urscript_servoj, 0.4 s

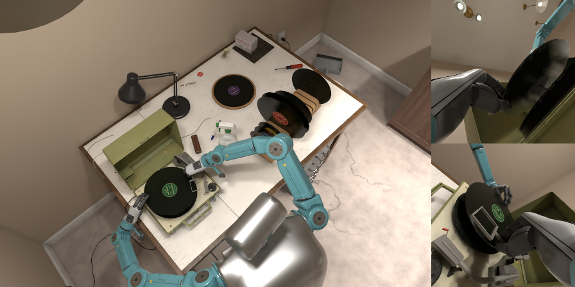R joints 135 7 -136 88 -16 11 125, 590 49 167, 25 11 -96, 25 95 17, 0, tips 15 42 123, 21 52 125, 4 50 125. L joints 61 50 -65 54 20 76 48, 614 289 150, 54 -82 -19, 1 23 -97, 0, tips 15 -39 125, 22 -55 125, 3 -53 126. Torso joints 198. Base. Camera -55 234 1609, 44 -22 -87, -52 -85 -5
servoj([2.3560, 0.1306, -2.3778, 1.5280, -0.2820, 0.1901, 2.1831]) # right
rq_move(255) # right
set_thumb([0.015, 0.042, 0.123]) # right
set_index([0.021, 0.052, 0.125]) # right
set_middle([0.004, 0.050, 0.125]) # right
servoj([1.0669, 0.8785, -1.1396, 0.9364, 0.3504, 1.3326, 0.8333]) # left
rq_move(254) # left
set_thumb([0.015, -0.039, 0.125]) # left
set_index([0.022, -0.055, 0.125]) # left
set_middle([0.003, -0.053, 0.126]) # left
set_torso([0.198])
set_base([0.000, 0.000, 0.0000])

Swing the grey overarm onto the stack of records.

servoj([2.5082, -0.1477, -2.5546, 1.5774, 0.0285, -0.0794, 2.3696]) # right
rq_move(253) # right
set_thumb([0.016, 0.049, 0.121]) # right
set_index([0.020, 0.047, 0.123]) # right
set_middle([0.004, 0.049, 0.124]) # right
servoj([1.0674, 0.8777, -1.1407, 0.9322, 0.3492, 1.3330, 0.8338]) # left
rq_move(255) # left
set_thumb([0.013, -0.060, 0.116]) # left
set_index([0.021, -0.047, 0.122]) # left
set_middle([0.005, -0.046, 0.122]) # left
